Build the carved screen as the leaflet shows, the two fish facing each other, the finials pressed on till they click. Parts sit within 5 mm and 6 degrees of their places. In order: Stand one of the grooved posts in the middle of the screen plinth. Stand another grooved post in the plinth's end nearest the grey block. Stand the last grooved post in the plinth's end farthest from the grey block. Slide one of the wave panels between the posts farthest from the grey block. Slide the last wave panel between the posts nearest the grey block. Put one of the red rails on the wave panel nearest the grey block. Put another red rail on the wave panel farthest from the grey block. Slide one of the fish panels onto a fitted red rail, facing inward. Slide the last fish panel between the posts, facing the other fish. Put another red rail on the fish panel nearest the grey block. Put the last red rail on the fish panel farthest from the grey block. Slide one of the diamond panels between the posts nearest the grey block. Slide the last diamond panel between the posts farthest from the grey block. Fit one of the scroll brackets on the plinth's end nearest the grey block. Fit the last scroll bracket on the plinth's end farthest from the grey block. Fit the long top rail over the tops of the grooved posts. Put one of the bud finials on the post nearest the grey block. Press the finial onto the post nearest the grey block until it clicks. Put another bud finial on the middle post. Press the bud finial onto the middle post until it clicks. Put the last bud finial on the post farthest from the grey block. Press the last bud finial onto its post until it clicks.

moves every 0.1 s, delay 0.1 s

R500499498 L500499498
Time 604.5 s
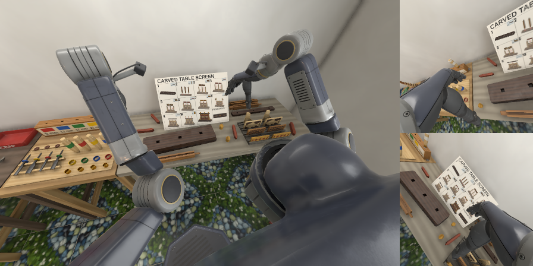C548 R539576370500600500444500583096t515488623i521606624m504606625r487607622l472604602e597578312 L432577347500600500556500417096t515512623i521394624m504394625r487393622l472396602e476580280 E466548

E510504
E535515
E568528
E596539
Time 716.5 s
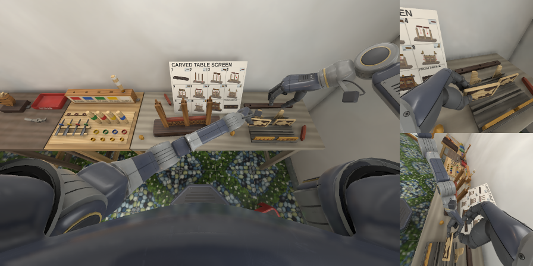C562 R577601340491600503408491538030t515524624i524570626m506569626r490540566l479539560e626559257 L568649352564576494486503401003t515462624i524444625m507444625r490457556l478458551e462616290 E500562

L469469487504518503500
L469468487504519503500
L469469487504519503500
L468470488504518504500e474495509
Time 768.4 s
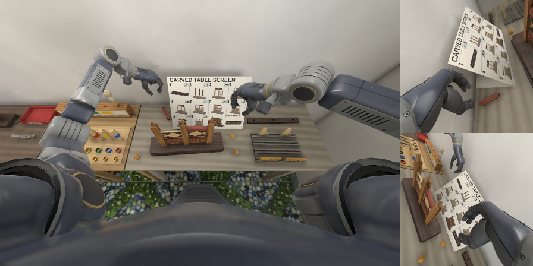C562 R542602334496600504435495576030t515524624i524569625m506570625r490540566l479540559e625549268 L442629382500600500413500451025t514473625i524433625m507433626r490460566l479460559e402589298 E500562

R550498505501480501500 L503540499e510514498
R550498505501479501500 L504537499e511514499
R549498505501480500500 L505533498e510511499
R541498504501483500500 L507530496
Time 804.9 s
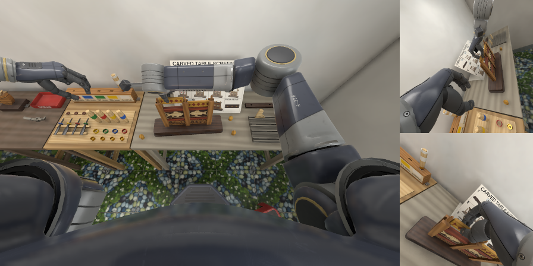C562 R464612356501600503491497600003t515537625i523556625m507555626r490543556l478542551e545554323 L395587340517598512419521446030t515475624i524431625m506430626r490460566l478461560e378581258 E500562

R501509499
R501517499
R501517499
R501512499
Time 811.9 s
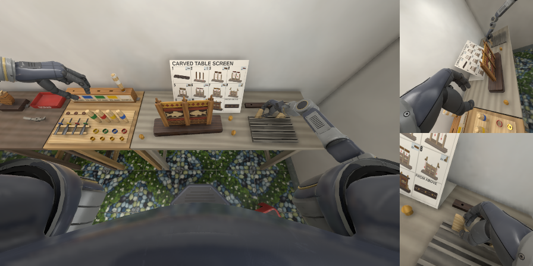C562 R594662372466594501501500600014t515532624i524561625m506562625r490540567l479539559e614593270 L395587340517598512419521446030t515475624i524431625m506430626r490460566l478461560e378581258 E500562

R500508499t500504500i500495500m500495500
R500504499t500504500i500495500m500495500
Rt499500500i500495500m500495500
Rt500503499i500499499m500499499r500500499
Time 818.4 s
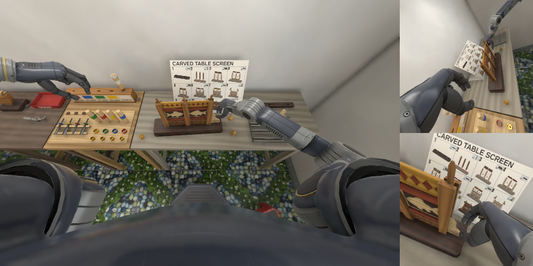C562 R529645361467594501495497600020t515530624i524564625m507564625r490541565l478539559e607597281 L395587340517598512419521446030t515475624i524431625m506430626r490460566l478461560e378581258 E500562

R529482502500500494500t500502500i499498500m500499500
R539492503500501491500t501508498i499496499m499496499r500500499l501501499e515479496
R546499505500501489500t500503499i500498499m500498499r500499500l501500500e515479494
R549502505500501488500t500507498i500496499m500496499r500500499l501501499e512482494
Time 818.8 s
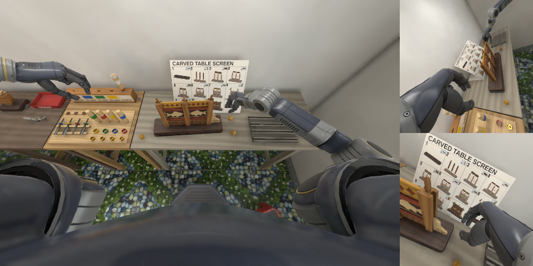C562 R544636362477597501496498600013t516534623i523561625m506562625r490541565l479539559e615586279 L395587340517598512419521446030t515475624i524431625m506430626r490460566l478461560e378581258 E500562

R550503505500501487500t500499500i500500501m500499500r500500501l500500501e510484494
R551504506500501487500t500505499i499498500m500497499r500500499l500500499e509484494
R552505506499501487500t501510497i499495498m500495498r500500497l500500497e508485495
R552505506500501486500t500495502i500502500m500502501r500500501l500500501e506487496
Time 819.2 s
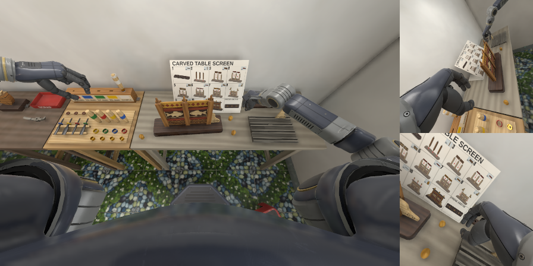C562 R567638365496600501497499600006t516538622i523559625m506559624r490540565l479539559e619579275 L395587340517598512419521446030t515475624i524431625m506430626r490460566l478461560e378581258 E500562

R551505506500501486500i501504501l500500502e505489496
R551504505500501487500r500500502l500500502e504490497
R551505505500501487500e504490498
R552505506500501486500e503492499
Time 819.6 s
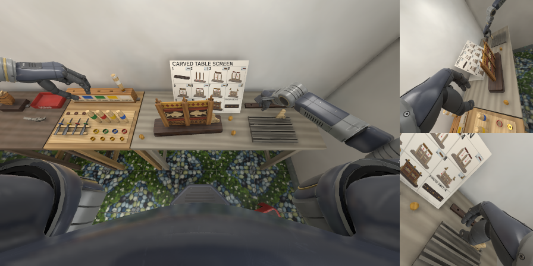C562 R590640368517599500498500600015t515532624i524562625m506562625r490540566l479539560e621574273 L395587340517598512419521446030t515475624i524431625m506430626r490460566l478461560e378581258 E500562

R551505506500501486500e501495501
R551505506501501486500e501496500
R546505505501501488500e500497502
R535503504500501491500
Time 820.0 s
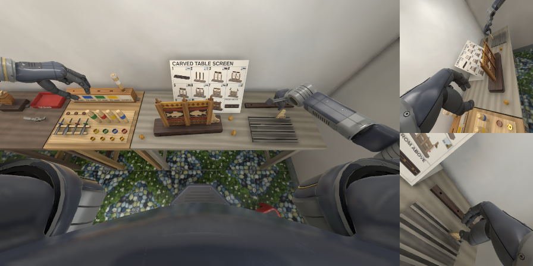C562 R611642370534594500500500600015t515532625i524562625m506562625r490540566l479539560e622572273 L395587340517598512419521446030t515475624i524431625m506430626r490460566l478461560e378581258 E500562

R521501502500501494500
R508500500
hold
hold
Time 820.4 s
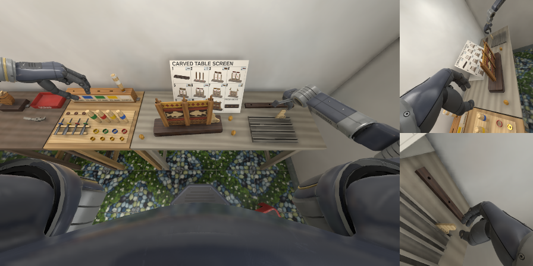C562 R621643372543590499501500600015t515532625i524562625m506562625r490540566l479539560e621572274 L395587340517598512419521446030t515475624i524431625m506430626r490460566l478461560e378581258 E500562

hold
R500510499
R500520498
R500523498
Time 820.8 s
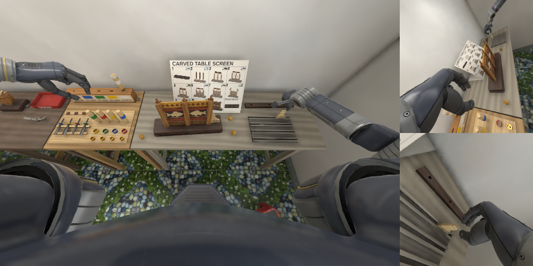C562 R621646372543590499501500600015t515532625i524562625m506562625r490540566l479539560e621573274 L395587340517598512419521446030t515475624i524431625m506430626r490460566l478461560e378581258 E500562

R500519499t500505500i500497500m500496500
R500514499t500506500i500496500m500495500
R500509499t500506500i500496500m500495500
R500505499t500506500i500495500m500495500
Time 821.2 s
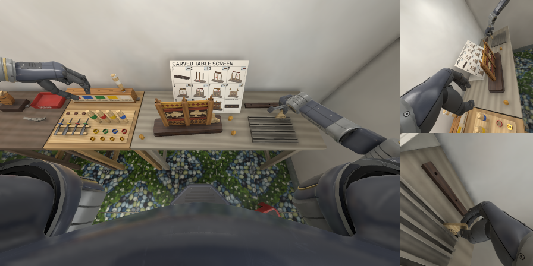C562 R621654371543590499501500600007t515536625i524559625m506558625r490540566l479539560e619579274 L395587340517598512419521446030t515475624i524431625m506430626r490460566l478461560e378581258 E500562

R500501499500500501500t500501500i500495500m500500499e500498503
R500500499t500503499i500499500m500499499e501496502
Rt501510496i499498498m500496498r500500499l500500499
Rt502517494i498495498m499493498r500500497l501500497
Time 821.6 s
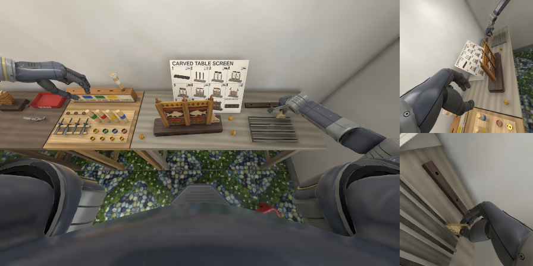C562 R621655371542591499501500600005t515537625i524557625m506557625r490540566l478539559e619578275 L395587340517598512419521446030t515475624i524431625m506430626r490460566l478461560e378581258 E500562

Rt502519493i498492497m499491497
R500497499m499491496r500500497l501501497
R498489498500499500500r500500497
R495480496500498500500r500500497l500500498
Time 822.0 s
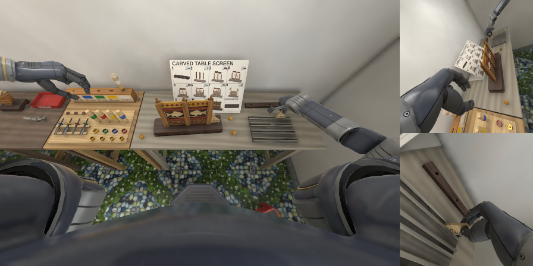C562 R621654371542591499501500600003t515539624i523557625m506556625r490540562l479540556e619578275 L395587340517598512419521446030t515475624i524431625m506430626r490460566l478461560e378581258 E500562

R483478489500493500500r500500497l500500498
R470482482500488500500 L504500498499501500500t500496500i500503501m500505500
R461485478500485500500r500501497l500501498e508489483 L523504497496504500500t500495500m500506500
R457487476500483500500e507488485 L544509496494507501500t500495500i500505500m500506499
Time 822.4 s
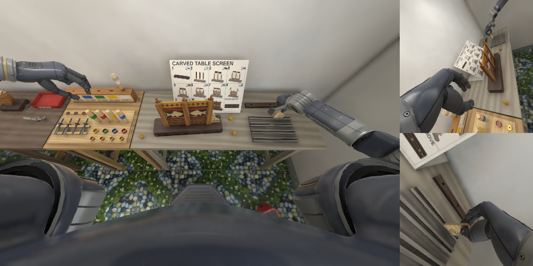C562 R609645365542591507485500599003t515539624i523557625m506556625r491540558l479540553e623573268 L399588339518598509417520447024t515472624i524433626m506434626r490460566l478461560e378581259 E500562

R455488475500482500500e506488487 L554512496492509501500t500499500i500502500m500501500
R455488475500482501500r499501499l500501499 L556511496491509500500t501496499i500504499m500503499l501500499
R455488474500482500500 L555511496492509500500t500498500i500503500m500502500l501500500e506503520
R455488474500482500500 L554511496492509500500t500496499i500502499m500502499e506502521
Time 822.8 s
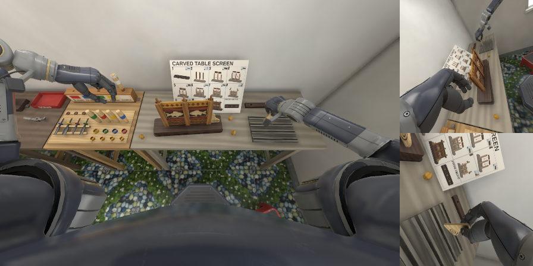C562 R592640356539590517461500592003t515539624i523557625m506556625r490542557l478541552e625570263 L420592338517598496411513456017t515469624i524437625m506437625r490460566l479461559e379583264 E500562

R454488474499482500500t502517493r500501499l500500499 L554511495492509500500t500500501i500501500m500500501e508502525
R455487475499482501500 L554512495492509500500t500497500i500502500m500502500e511502528
R455488475500482501500 L554512496492509500500t500501500i500499500m500499500e513501530
R456488475500482500500 L555511496492508500500t500501500i500499500m500499500e515501531
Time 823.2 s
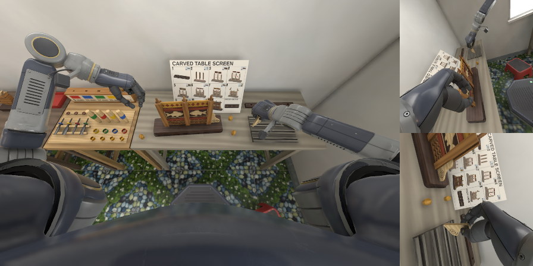C562 R569634345532590528435500576003t515539624i523557625m506556625r490542556l478542551e626564262 L446598335514597480405507469013t515467624i524439625m506439625r490460566l479461559e385584278 E500562

R455488475500482500500 L555511495492508500500m500499500e519501534
R455487475500482500500 L554511495492509500500e522500535
R455488475499482501500 L554512496492509500500e526500536
R455488475499481501500 L554512496492509500500e530500536
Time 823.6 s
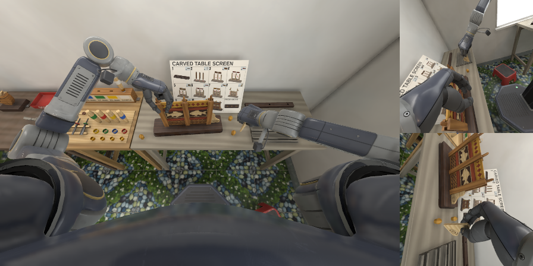C562 R549629334524591535417500556003t515539624i523557625m506556625r490542556l478541551e625560268 L470604333509593466402503481015t515468624i524438625m506438625r490460566l479461559e394584293 E500562

R455487475500481500500 L553512495492509500500e533501534
R455487475500482500500t501516494i499491496r500501500 L552512494492508500500e535501531
R455487475500482500500 L548514493493507500500e535502526
R455487475500482500500 L544515492494507500500e534503521
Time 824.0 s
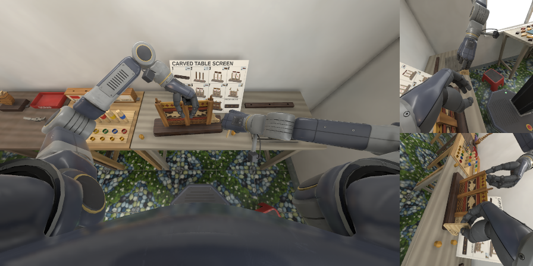C562 R531624325514591540406500534003t515539624i524557625m506556625r490543556l478541551e622557277 L490608331504589454400501493015t515468624i524438625m506438625r490460566l479461559e405584304 E500562

R455488475500482501500 L539515491495506500500
R457488476500483501500 L533516490496505500500
R465490480500486500500 L519515489497503500500
R474493485500490500500 L506512489
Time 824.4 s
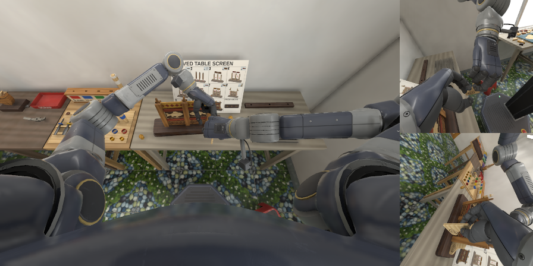C562 R510619314503591542400500506003t515538624i524556625m506556625r490543556l478541551e611555296 L506616326499585447400500502015t515468624i524438625m506438625r490460566l479461559e420587311 E500562

R485496492500495500500 L499506493
R495498497500498501500
hold
R501500499
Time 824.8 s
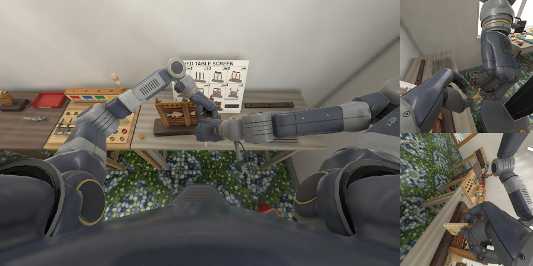C562 R507618313500591542400500501003t515538624i524556625m506556625r490543556l478541551e608555299 L507618325499585447400500502015t515468624i524438625m506438625r490460566l479461559e420589310 E500562

L500500498
L500505495499501499500
L500510491498501498500
L500513489498501499500
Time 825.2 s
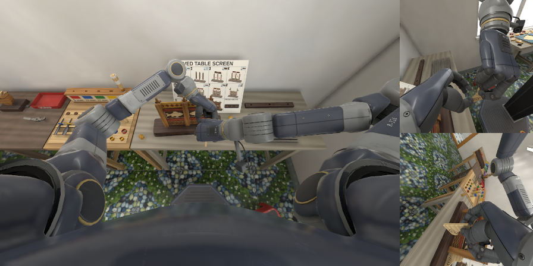C562 R507618313500591542400499501003t515538624i524556625m506556625r490543556l478541551e608555299 L507620323500584446400501502015t515468624i524438625m506438625r490460566l479461559e419591309 E500562

L500513489e498506496
L500513489
L500512490499500499500t500496500i500503500m500504500
L500510492t500495500i500504500m500505500
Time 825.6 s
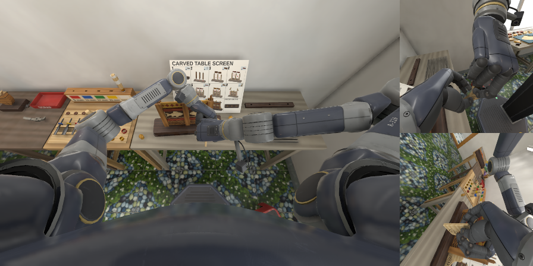C562 R507618313500591542400499501003t515538624i524556625m506556625r490543556l478541551e608555299 L507625319500583445400502503015t515468624i524438625m506438625r490460566l479461559e419593307 E500562

L500507494500500500500t500495500i500504500m500505500
Lt500496500i500504500m500505500
Lt500501500i500504500m500505500
Lt500501500i500505500m500500499
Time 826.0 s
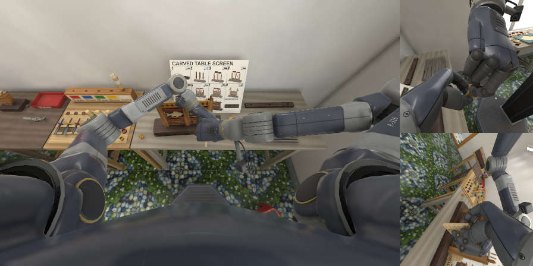C562 R507618313500591542400499501003t515538624i524556625m506556625r490543556l478541551e609555299 L507628317500583444400502503006t515465625i524444625m506444626r490460566l479461559e418595305 E500562

Lt500495499i500501500m500502499
Lt501487496i499502498m500504498r500499499l500500499
Lt502482494i498505497m499508497r500500497l500500497
Rt501513496i498494498m500494497 Lt502481493i498508497m499509496
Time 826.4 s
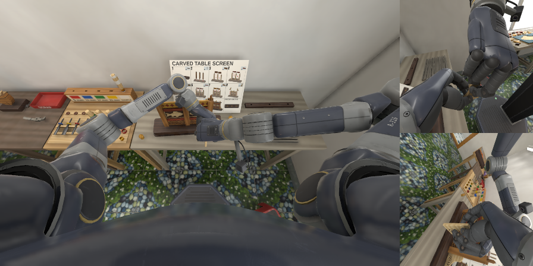C562 R507618313500591542400499501003t515538624i524556625m506556625r490543556l478541551e609555299 L507628317500583444400502503004t515463624i523444625m506444625r490460564l479461558e418595305 E500562

Rt500504499i499498499m500498499 Lt502483494r500500497l501499497
Rt500499500i500501500m500501500 Lr500500497
Rt500498500i501502500m500502500 Lr500500497l501499498
Rt500497500i501503500m500503500 Lr500500497l500500498
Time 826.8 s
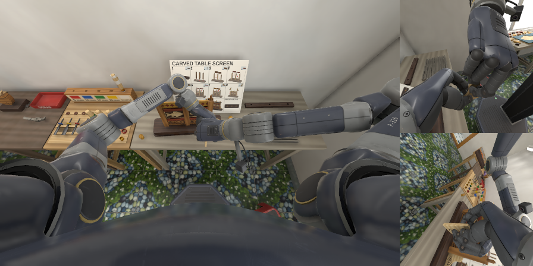C562 R507618313500591542400499501007t515536625i524558625m506558625r490543556l478541551e609555299 L507628317500583444400502503003t515463624i523445625m506445625r490460561l479460555e418595305 E500562

Rt500497500i500504500m500504500
Rt500494500i500505501m500506500r500498503l500499504 Li499507497r500499497l500500498
Rr500499503l500499503
Ri499502500r500498506l501498506 L499500499
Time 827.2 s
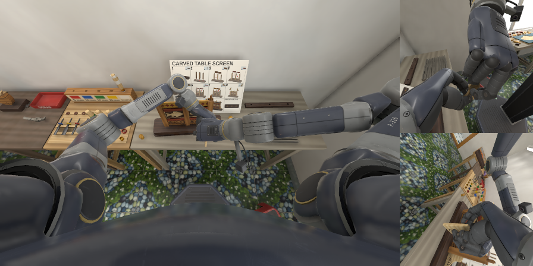C562 R507618313500591542400499501016t515531625i524562625m506563625r490542558l478541553e609555299 L507628317500583444400502503003t515463624i523445625m506445625r490459558l479460553e418595305 E500562

Rr500499504l501500503 Lr499499499l500499499
R500498498l500500503
R500487493500500499500i500501500r500500502l500500502
R501475489r500500502e500475499 Lr500498499l500499499
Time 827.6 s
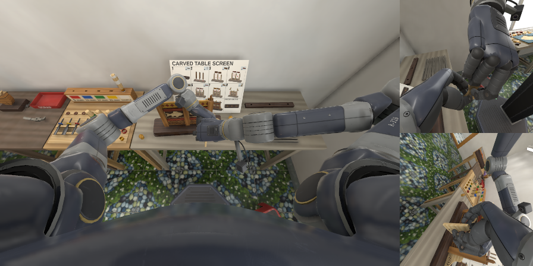C562 R507617312500591542400500501020t515529625i523564625m506564625r490541562l478540557e609554299 L507628317500583444400502503003t515463624i524445625m506445625r490459557l478459552e418595305 E500562

R505472490499502500500r500500502e504469492
R512475495498504501500r500500502l501500501e512473480 L498499497501499500500
R526483505496506502500e528489459 L487500490501492501500
R539490515494508504500e535496440 L476501483501485501500
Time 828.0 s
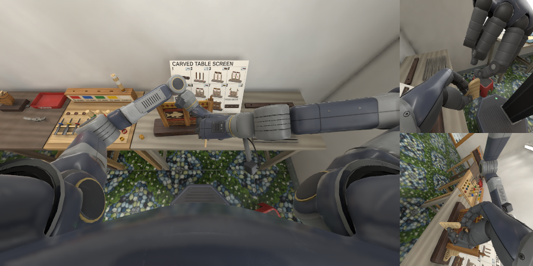C563 R513605310501592539400499506020t515529625i524564625m506564625r490541565l479540559e615543289 L505628316502583445400501498003t515463624i524445625m506445625r490457556l478458551e415597302 E500562

R545493520493510505500e531497435 L470500485501482501500
R546494521492511504500 L468499491501482501500
R547496522492511504500 L467499497501482501500e471506459
R548496523492511504500 L466500500501482501500e475504459
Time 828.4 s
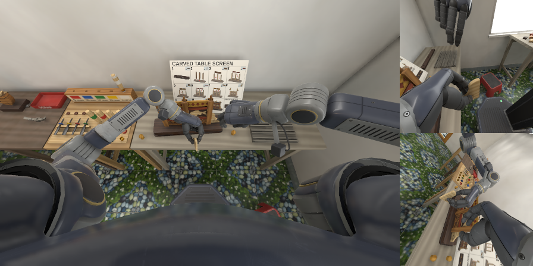C562 R534603320500596528403493523020t515529625i524564625m506564625r490541566l479540559e626544263 L492628312516585449404501471003t515463624i524445625m506445625r490457556l478458551e400602284 E500562

R548496523492511504500 L466500504500482501500e480504460
R548496522492510504500 L465500508500482501500m499509495e485504462
R548495522492510503500 L464500512500482500500e488502465
R548495522492511503500 L464500514500482500500
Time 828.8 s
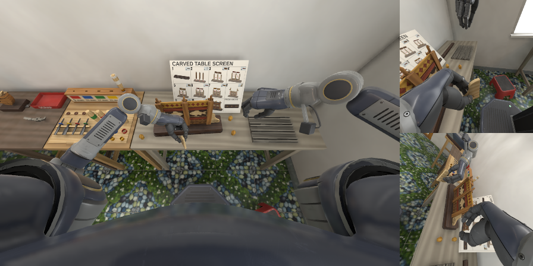C562 R552602328497598518407491537020t515529625i524564625m506564625r490541566l479540559e627550253 L479628315527585455414500448003t515463624i524445625m506445625r490457556l478458551e394603271 E500562

R547495522493511503500 L464500515500482500500
R546496521493510504500e500504501 L464500515500482500500
R538497517494509503500 L465501516500482501500
R527497512495506501500 L467503516500482501500
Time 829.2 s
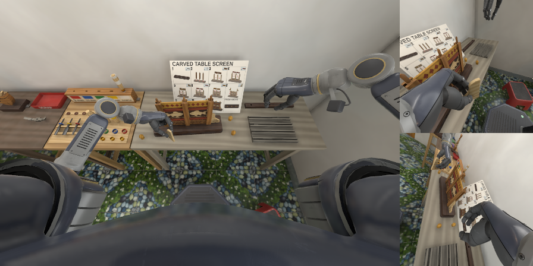C562 R573600337493599508415490552020t515529625i524564625m506564625r490541566l479540559e628554251 L464629323539585464432500427003t515463624i524445625m506445625r490457556l478458551e391604257 E500562

R513498506498503500500 L469506517500482500500
R503499501 L471508519500482500500e501504487
L473511520500482500500e501504491
R499499498500500500500 L476513521500482500500t501483494e504505492
